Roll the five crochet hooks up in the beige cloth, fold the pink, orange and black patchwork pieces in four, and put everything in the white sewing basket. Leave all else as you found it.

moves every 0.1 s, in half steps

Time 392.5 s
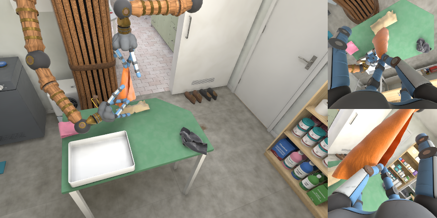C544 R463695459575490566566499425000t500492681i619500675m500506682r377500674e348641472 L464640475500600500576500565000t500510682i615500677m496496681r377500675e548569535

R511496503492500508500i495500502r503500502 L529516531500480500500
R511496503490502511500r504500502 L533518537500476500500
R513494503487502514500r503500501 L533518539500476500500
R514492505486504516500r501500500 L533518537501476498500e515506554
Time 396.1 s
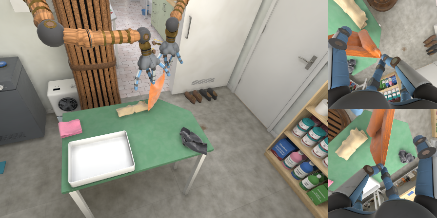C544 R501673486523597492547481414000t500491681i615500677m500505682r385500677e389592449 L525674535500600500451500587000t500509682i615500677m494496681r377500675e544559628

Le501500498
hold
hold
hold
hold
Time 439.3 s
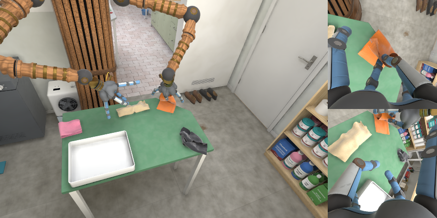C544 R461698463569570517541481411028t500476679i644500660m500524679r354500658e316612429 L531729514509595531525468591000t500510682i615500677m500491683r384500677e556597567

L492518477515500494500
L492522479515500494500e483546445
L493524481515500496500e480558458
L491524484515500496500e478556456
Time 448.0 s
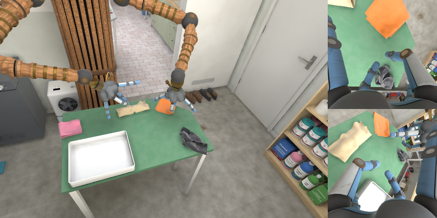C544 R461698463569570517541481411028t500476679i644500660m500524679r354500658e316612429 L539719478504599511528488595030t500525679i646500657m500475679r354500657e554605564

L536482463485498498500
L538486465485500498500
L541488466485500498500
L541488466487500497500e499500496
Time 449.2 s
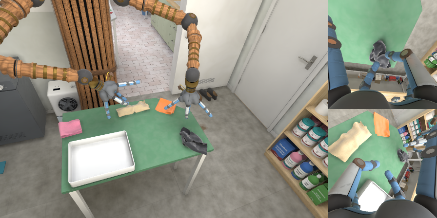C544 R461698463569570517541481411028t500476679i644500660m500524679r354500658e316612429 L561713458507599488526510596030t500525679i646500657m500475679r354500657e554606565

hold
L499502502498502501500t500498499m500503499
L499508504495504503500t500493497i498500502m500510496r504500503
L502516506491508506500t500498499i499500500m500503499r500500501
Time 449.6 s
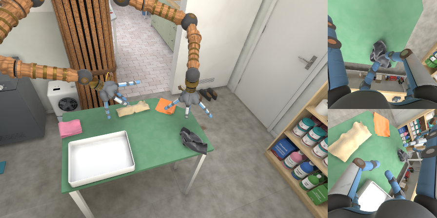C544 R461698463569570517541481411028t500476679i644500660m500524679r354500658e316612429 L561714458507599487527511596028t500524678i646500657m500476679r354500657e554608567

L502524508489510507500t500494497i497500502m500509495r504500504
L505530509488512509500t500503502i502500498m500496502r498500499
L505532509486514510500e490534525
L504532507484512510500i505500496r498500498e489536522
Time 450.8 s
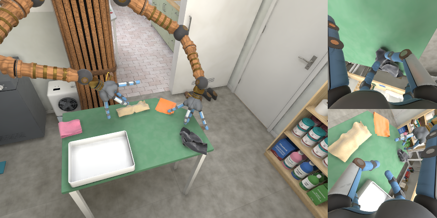C544 R461698463569570517541481411028t500476679i644500660m500524679r354500658e316612429 L564735461478590461545544578026t500523679i643500660m500477679r356500660e544633579

L495518497
L492516494
L492514492500500500500
L492512492
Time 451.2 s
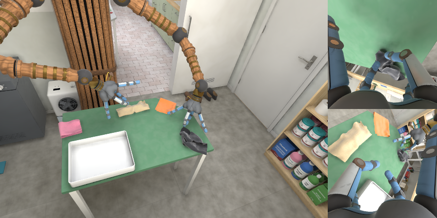C544 R461698463569570517541481411028t500476679i644500660m500524679r354500658e316612429 L563740459476588460546547575026t500523679i643500660m500477679r356500660e543635577

L494512493
L494514493
L492514492
L490514494
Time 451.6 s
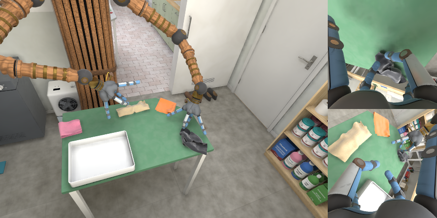C544 R461698463569570517541481411028t500476679i644500660m500524679r354500658e316612429 L562743458476588460546547575026t500523679i643500660m500477679r356500660e542637574

L493512496
L495508495
L495502497
hold
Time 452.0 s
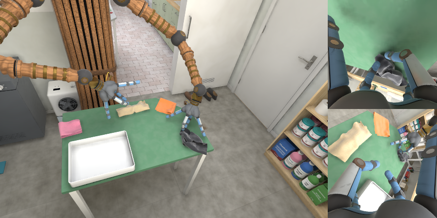C544 R461698463569570517541481411028t500476679i644500660m500524679r354500658e316612429 L561746456476588460546547576026t500523679i643500660m500477679r356500660e541639572

hold
L498498501
hold
Lt500497500i503500498m500502500r498500498
L496498501t500495500m500504500
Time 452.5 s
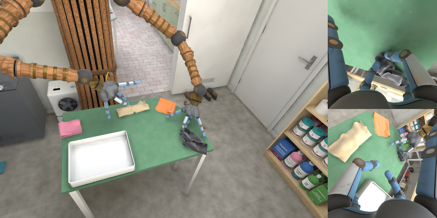C544 R461698463569570517541481411028t500476679i644500660m500524679r354500658e316612429 L561746456476588460546547576026t500523679i644500660m500477679r356500660e541639572

L494498500t500495500m500505500
L494498500t500495500m500505500
L494498500t500495500m500505500
Lt500495500m500505500
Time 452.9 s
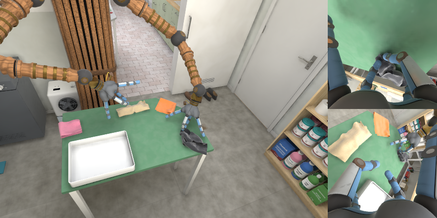C544 R461698463569570517541481411028t500476679i644500660m500524679r354500658e316612429 L560746456476588460546547576012t500515679i646500658m500483679r357500661e541639572

Lt500494500m500505500
L498496501t500494500m500505500
L496496499t500494500m500506500
Lt500494500m500506500
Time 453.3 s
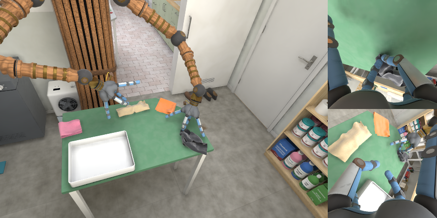C544 R461698463569570517541481411028t500476679i644500660m500524679r354500658e316612429 L560746456476588460546547576000t500509680i646500657m500489680r357500661e541639572

L496496501t500494500m500506499
Lt500493500m500508501
Lm500509499
Lt500489495i498500502m500513492r498500498
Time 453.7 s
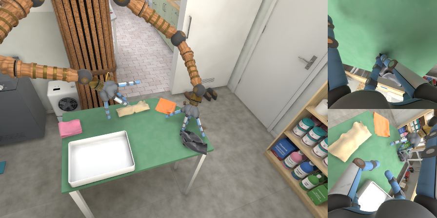C544 R461698463569570517541481411028t500476679i644500660m500524679r354500658e316612429 L560746456476588460546547576000t500507682i646500657m500490684r357500661e541639572

Lt500483491i493500506m500524486r501500501
Lt500477487i492500506m500530480r505500504
Li492500506m500531481r508500506
Lt500480489i492500506r509500506
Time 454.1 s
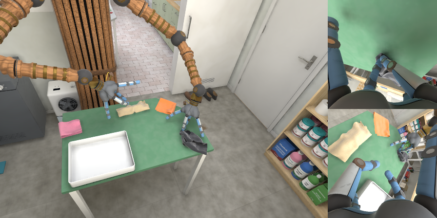C544 R461698463569570517541481411028t500476679i644500660m500524679r354500658e316612429 L560746456476588460546547576000t500504681i638500664m499490683r362500665e541639572

Li492500505r508500506
Li492500505r508500505
Li492500505r508500505
Li492500505r504500502
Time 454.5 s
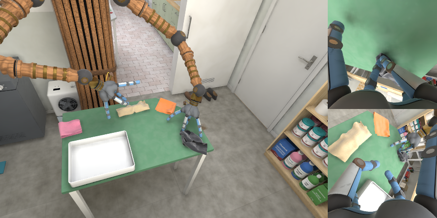C544 R461698463569570517541481411028t500476679i644500660m500524679r354500658e316612429 L560746456476588460546547576000t500503681i629500670m498490683r373500672e541639572

Li492500505r505500503
Li491500504r505500502
Li491500504m503533480r505500503
hold
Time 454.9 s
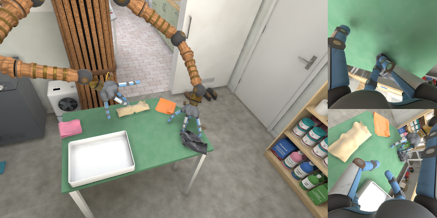C544 R461698463569570517541481411028t500476679i644500660m500524679r354500658e316612429 L560746456476588460546547576000t500501680i617500676m496488684r379500675e541639572

Lr504500502
Lr502500501
Lr501500500
Lr501500500
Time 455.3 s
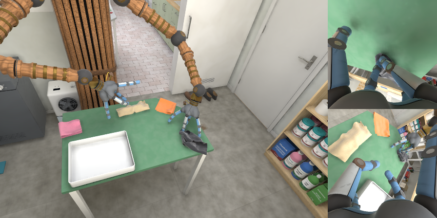C544 R461698463569570517541481411028t500476679i644500660m500524679r354500658e316612429 L560746456476588460546547576000t500501680i616500677m496487684r381500676e541639572

hold
Lr502500501
Lr503500501
hold
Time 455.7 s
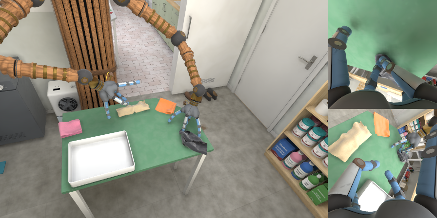C544 R461698463569570517541481411028t500476679i644500660m500524679r354500658e316612429 L560746456476588460546547576000t500501680i616500677m496487684r384500677e541639572

hold
hold
hold
hold
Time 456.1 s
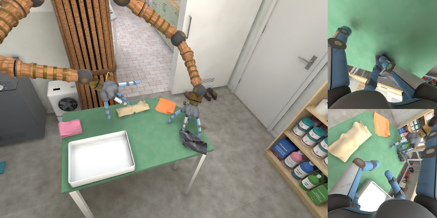C544 R461698463569570517541481411028t500476679i644500660m500524679r354500658e316612429 L560746456476588460546547576000t500501679i616500677m496487684r385500677e541639572

hold
hold
hold
hold
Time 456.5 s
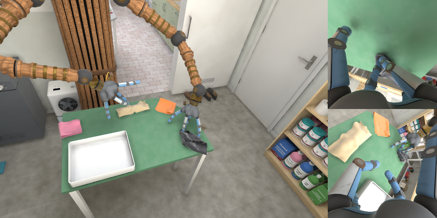C544 R461698463569570517541481411028t500476679i644500660m500524679r354500658e316612429 L560746456476588460546547576000t500501679i616500677m496487684r385500677e541639572

hold
hold
hold
hold
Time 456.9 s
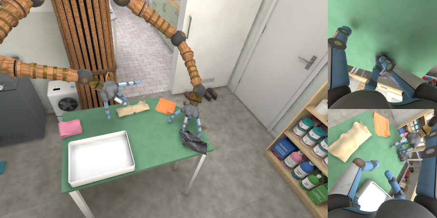C544 R461698463569570517541481411028t500476679i644500660m500524679r354500658e316612429 L560746456476588460546547576000t500501679i616500677m496487684r385500677e541639572

hold
hold
hold
hold
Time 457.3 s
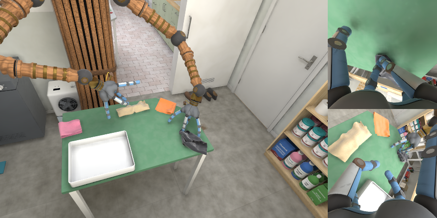C544 R461698463569570517541481411028t500476679i644500660m500524679r354500658e316612429 L560746456476588460546547576000t500500679i616500677m496487684r385500677e541639572

hold
hold
hold
hold
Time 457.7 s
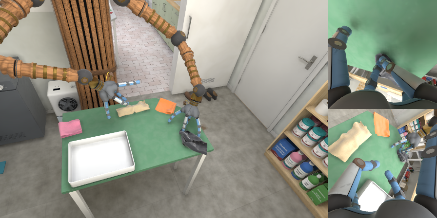C544 R461698463569570517541481411028t500476679i644500660m500524679r354500658e316612429 L560746456476588460546547576000t500500679i616500677m496487684r385500677e541639572

hold
hold
hold
hold
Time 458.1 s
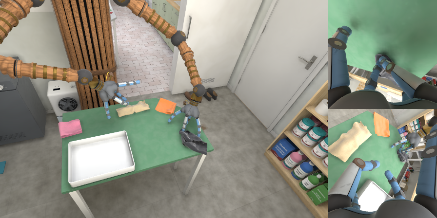C544 R461698463569570517541481411028t500476679i644500660m500524679r354500658e316612429 L560746456476588460546547576000t500500679i616500677m496487684r385500677e541639572

hold
hold
hold
hold
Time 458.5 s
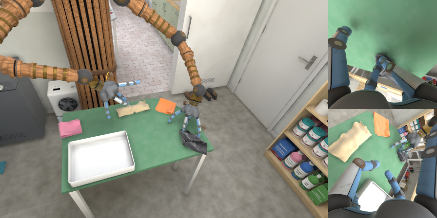C544 R461698463569570517541481411028t500476679i644500660m500524679r354500658e316612429 L560746456476588460546547576000t500500679i616500677m496487684r385500677e541639572

hold
hold
hold
hold
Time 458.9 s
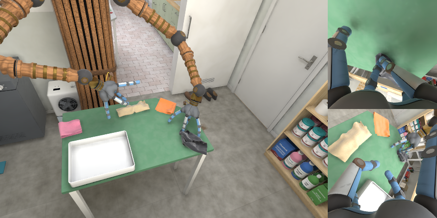C544 R461698463569570517541481411028t500476679i644500660m500524679r354500658e316612429 L560746456476588460546547576000t500500679i616500677m496487685r385500677e541639572

hold
hold
hold
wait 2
L498494501
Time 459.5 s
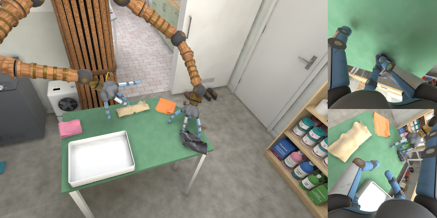C544 R461698463569570517541481411028t500476679i644500660m500524679r354500658e316612429 L560746456476588460546547576000t500500679i616500677m496487685r385500677e541639572

L498492501501500498500
L498486501503500497500e509484487
L496482501505500497500
L498478501507500496500
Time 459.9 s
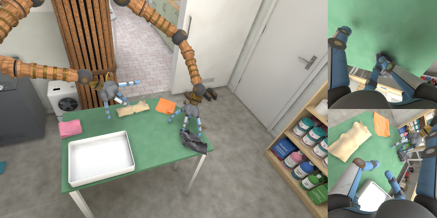C544 R461698463569570517541481411028t500476679i644500660m500524679r354500658e316612429 L560744456478590462546544577000t500500679i616500677m496487685r385500677e543636572

L496480501507500496500
L496478501507500496500
L497478503507500496500
L498478501507500496500
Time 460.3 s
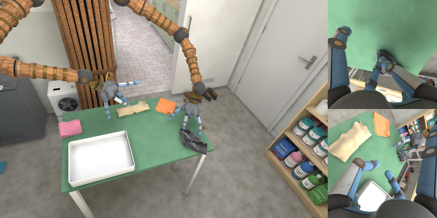C544 R461698463569570517541481411028t500476679i644500660m500524679r354500658e316612429 L560740456481592467547539579000t500500679i616500677m495487685r385500677e545631571

L498482501507500496500
L496486501
L496490501503502497500
hold
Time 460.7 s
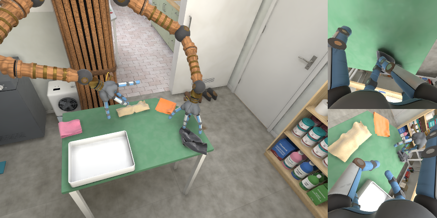C544 R461698463569570517541481411028t500476679i644500660m500524679r354500658e316612429 L560737456483594470549534580000t500500679i616500677m495487685r385500677e546628569

L496496501500500500500
hold
hold
R496498501 L498494501
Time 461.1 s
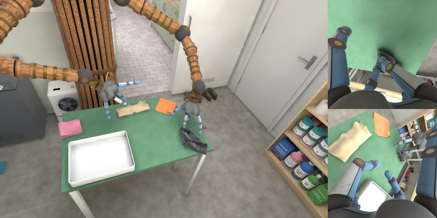C544 R461698463569570517541481411028t500476679i644500660m500524679r354500658e316612429 L560737456483594470549534580000t500500679i616500677m495487685r385500677e547628569

R494498502502500499500 L499488498501500498500
R492500500503498497500 L499480498503500497500e507482481
R491500498503498495500 L499476498505500497500
R491500498503500495500 L499472498505500497500
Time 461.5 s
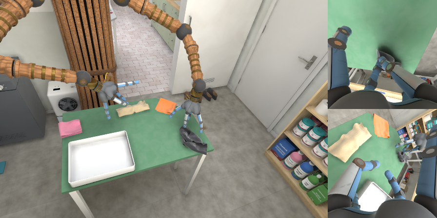C544 R460698463570569519542482411028t500476679i644500660m500524679r354500658e315611429 L561734455484595472549532581000t500500679i616500677m495487685r385500677e548624568

R489500499503500495500 L499470496505500497500
R489500499505498495500 L499470496506498498500
R489500499505498495500 L501470498506498498500
R490500501505498495500 L501472496505500497500
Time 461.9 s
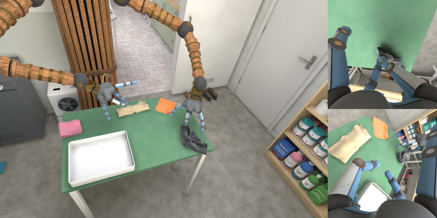C544 R458698462573565522542483411028t500476679i644500660m500524679r354500658e314609429 L562727454487596477549527583000t500500679i616500677m495487685r385500677e550620566

R490500501505498495500 L499472496505500497500
R489500499503498495500 L499470496505500497500e506474478
R489500499503500495500 L501468496505500497500
R490500501505500495500 L501470496505500497500
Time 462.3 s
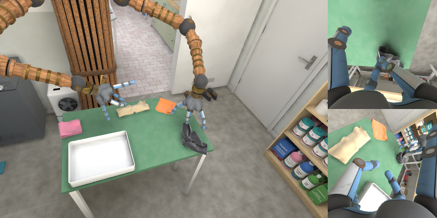C544 R457699462575562524542484411028t500476679i644500660m500524679r354500658e313605428 L562722453489597480549523584000t500500679i616500677m495487685r385500677e551614563

R490500501505498495500 L499470498505500497500
R490502501505498495500 L499470496505500497500
R490500503505498495500 L499468496506500498500
R488500501505500495500 L495466497506500498500
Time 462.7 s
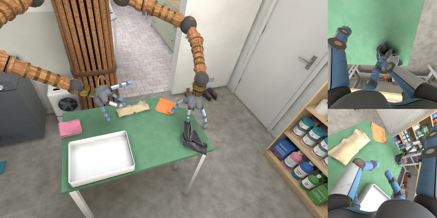C544 R455699461577557528542486411028t500476679i644500660m500524679r354500658e320594425 L563715452491598484550518585000t500500679i616500677m495487685r385500677e552610561

R487500499504500493500e561434490 L491462498
R485500500504498493500e562442492 L487458499503500497500e505472488
R487498499504498493500e546460496 L488458501e505470488
R485500500506498492500e527486499 L487458499504500499500
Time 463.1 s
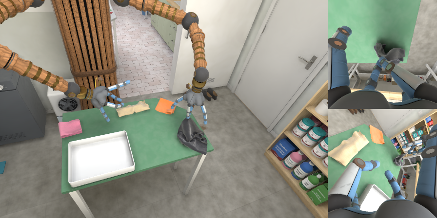C544 R453699461580552530542487410028t500476679i644500660m500524679r354500658e328584424 L561707452493599487550515585000t500500679i616500677m496487684r385500677e554604560

R485500500506498492500e516496500 L487458499
R485500500506498492500e506508500 L487458497501500498500
R485502500506498490500e498514501 L487458499501500498500
R485500500506498490500e498512501 L485458500504500499500
